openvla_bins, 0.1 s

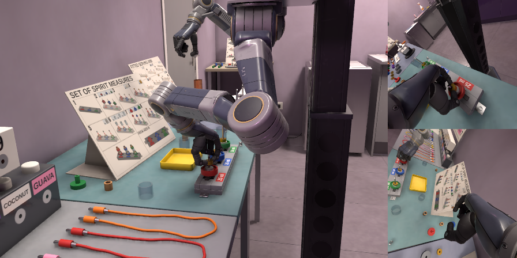R -24 -280 1425, 4 96 28, -71 22 -67, 17, tips 17 24 106, 17 70 107, 6 44 74, -10 40 66, -21 39 60. L 42 100 1012, 11 97 22, -69 23 -68, 8, tips 18 -30 107, 18 -62 108, 7 -45 62, -11 -42 56, -22 -42 51. Base. Camera 447, -4 -96 -28

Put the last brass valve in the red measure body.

128 128 128 128 128 128 47 128 128 128 128 128 128 128 128 128 128 128 128 128 128 128 128 130 129 128 128 128 0 128 128 128 128 128 128 128 128 128 128 128 128 128 128 128 128 128 128
